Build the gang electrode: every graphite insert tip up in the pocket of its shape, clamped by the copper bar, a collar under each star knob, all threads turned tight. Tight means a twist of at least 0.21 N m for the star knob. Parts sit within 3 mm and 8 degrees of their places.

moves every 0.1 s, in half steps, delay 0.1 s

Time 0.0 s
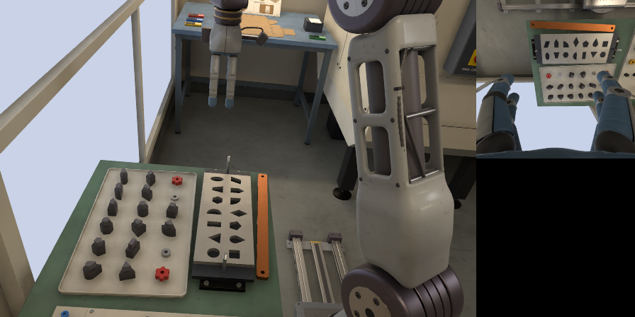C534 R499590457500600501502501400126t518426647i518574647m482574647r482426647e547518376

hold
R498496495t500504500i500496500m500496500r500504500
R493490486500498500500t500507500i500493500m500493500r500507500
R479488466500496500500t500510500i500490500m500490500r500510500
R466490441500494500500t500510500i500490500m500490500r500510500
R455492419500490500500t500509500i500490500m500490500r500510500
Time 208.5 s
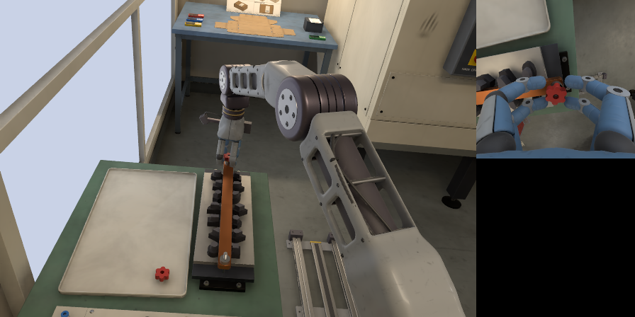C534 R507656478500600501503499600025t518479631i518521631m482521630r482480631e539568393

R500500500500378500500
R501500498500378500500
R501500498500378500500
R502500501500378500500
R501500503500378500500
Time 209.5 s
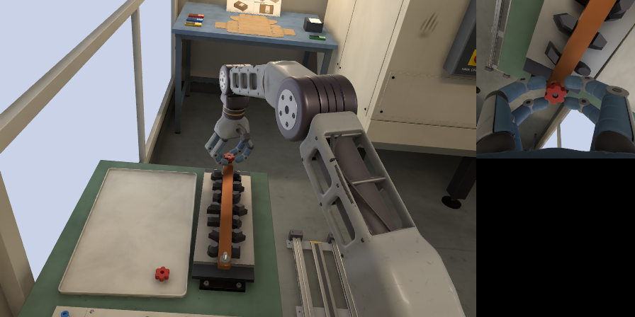C534 R507656478500600500418500443023t518480631i518519631m482519630r482481631e539568393

R500500500500438500500t500503500i500495500m500495500r500505500
Rt500503500i500495500m500495500r500505500
R500500500500500500500t500503500i500495500m500495500r500505500
R500500500500526500500t500504500i500500499m500495500r500506500
R500502500500550500500t500504500i500501499m500495500r500506499
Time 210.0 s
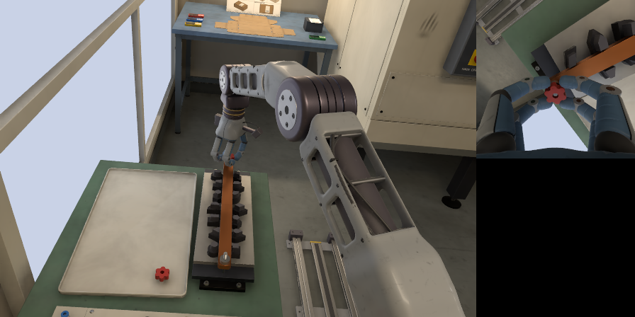C534 R507656478500600500452500412011t518486631i518513631m482512630r482488631e539569393

R500502500500582500500t500504500m500501500r500506499
R500502500500606500500t500500499i500499499m500499499r500502498
R500502500500618500500t500504496i500490495m500492495r500507495
R499502497500620500500t500508494i500483491m500484490r500513491
R499500497500620500500t500512492i500480488m500480487r500517488
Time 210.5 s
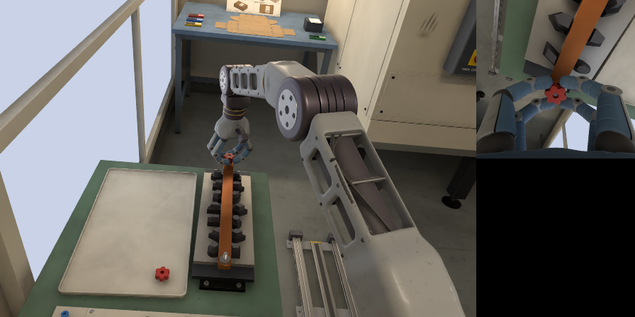C534 R507656478500600500405500469008t518489630i518513630m482510630r482493630e539568393

R498500499498620499500i500487492
R498498499500622500500i500490494r500515490
R498498499500622500500m500483489
R498498499500620500500
R498498499500620500500t500509494
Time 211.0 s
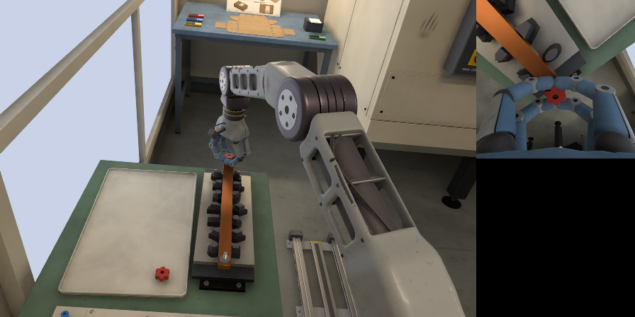C534 R508657478500600500429500570000t519491628i518506627m482507629r482495628e539569393

R498498499500620500500
R496498498500620500500
R496498498500622500500
R496498498500622500500
R497498501502620501500
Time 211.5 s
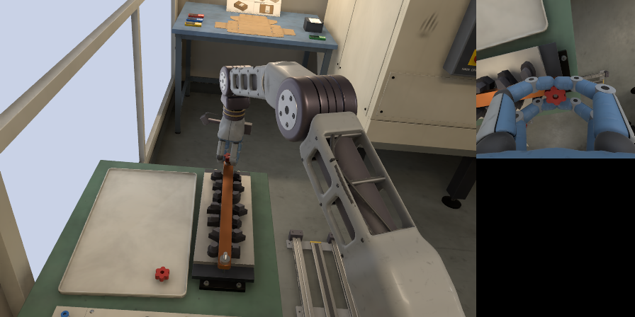C534 R508657478500600500529500596000t519491628i518506627m482508629r482495628e539569393

R497498501500620500500
R497498501500620500500
R497498501501620498500
R497498501501620498500
R497498501500622500500
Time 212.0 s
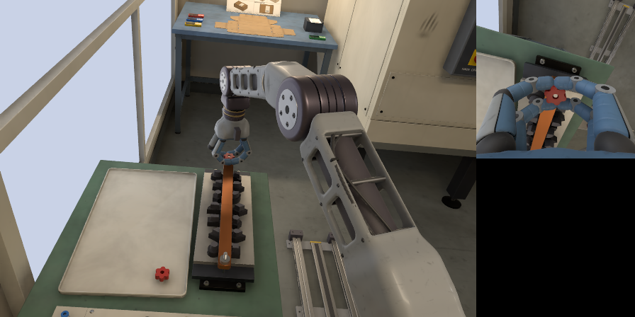C534 R508657478500600500598500519000t519491628i518506627m482508629r482495629e539568393

R497498501500622500500
R499498502500616500500i500491495r500514491
R499498502500594500500
R499498502500568500500
R499498502501538498500
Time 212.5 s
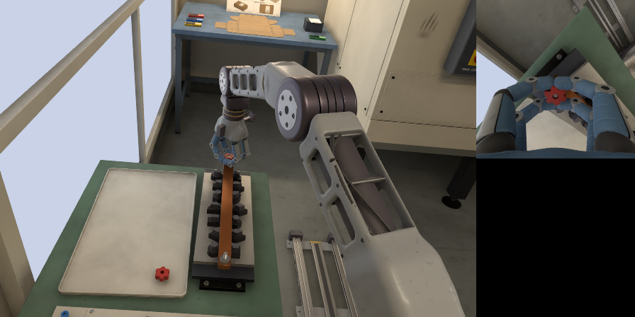C534 R507657478500600500568500427000t519491628i518506627m482508629r482495629e539569393

hold
R499498502500502500500
hold
Rt500507495i500493496m500486491r500511493
Rt500502498i500497499m500495497r500504498
R499496502500496500500t500499500i500499500m500499500r500500501
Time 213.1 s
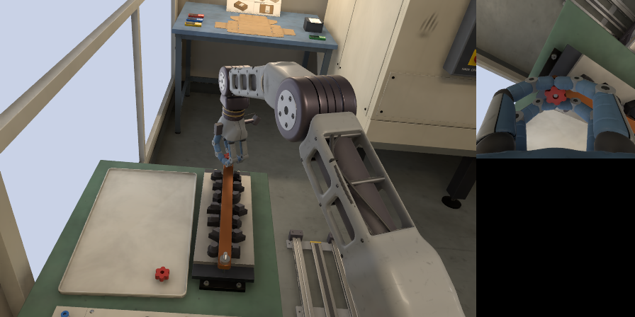C534 R507657478500600500554500416000t519491628i518506627m482508629r482495629e539569393

Ri500501500m500500499r500499500
R500498500500496500500m500500499
R500498500500492500500t500499500m500500499r500500499
R500498500500488500500t500497499i500502499m500502499r500498499
R500498500500476500500t500492501i500508500m500507500r500491499
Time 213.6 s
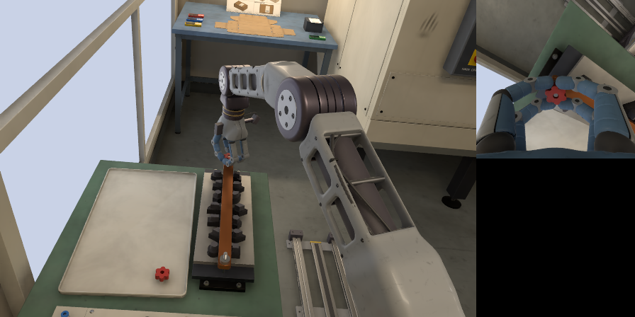C534 R507656478500600500557500418002t519490629i518508628m482510630r482493630e539569393

R500498500500458500500t500489501i500513501m500512500r500485499
R500500500500426500500t500493501i500514501m500510501r500485500
R500500500500398500500t500497501i500508502m500505501r500492501
R500500500500382500500i500502502r500499502
R500500500500378500500i500498501
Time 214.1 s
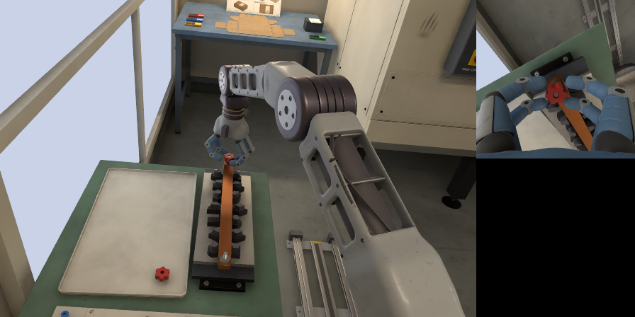C534 R507656478500600501590500457026t519480630i518522629m482521630r482478629e539568393

R500502500500378500500
R498500499500378500500i500499500
R498500499500378500500
R500500500500378500500
R502500501499378502500
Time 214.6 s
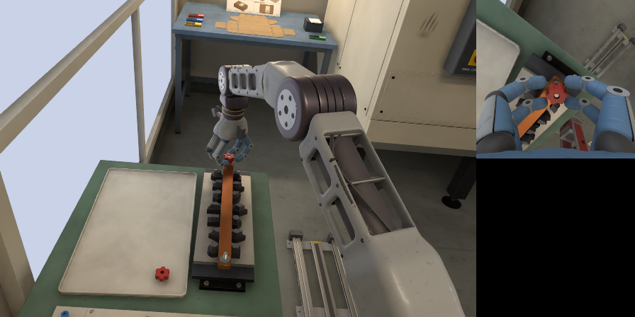C534 R507656478500600501572499570025t519480630i518521631m482521630r482480631e539568393

R500500500499378502500
R500500500500378500500
R501500498500378500500
R501500498500378500500
R500500500500378500500
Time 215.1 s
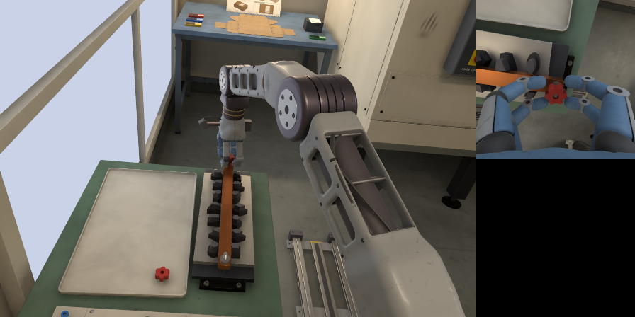C534 R507656478500600500470500596025t519480630i518521631m482521630r482480631e539568393

R500500500500378500500
R500500500500378500500
R500500500500378500500
R500500500500378500500
R502500501500378500500
